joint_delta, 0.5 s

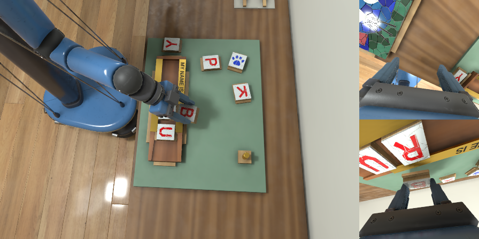R joints 48 -2 111 14 -68 -19, 438 -539 933, 60 -33 -72, 49 87 1, 51. L joints -31 26 91 0 -111 -148, 526 -51 974, 10 -7 -99, 1 -100 7, 94. Torso joints 727. Base. Camera 370 -814 1733, 5 31 -95, 96 -29 -5

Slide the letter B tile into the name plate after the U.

R733566408693401192490 B500500500
